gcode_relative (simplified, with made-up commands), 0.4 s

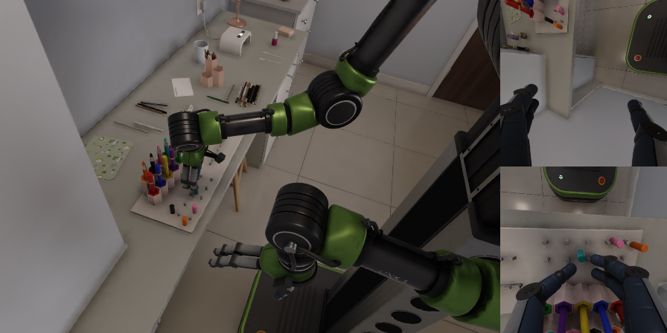R 490 -49 64, -1 12 -99, -12 99 12, 20, tips 0 -19 145, 12 18 146, -12 18 146. L 246 222 206, 47 0 -88, -88 0 -47, 126, tips 0 75 145, 12 -74 147, -12 -74 147. Base. Camera 230 463 785, 13 -65 -75, -95 -31 11

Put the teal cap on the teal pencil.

T1 G91 G1 X-0.2 Y0.9 Z-14.6 A0.0 B0.0 C0.0 S20.0
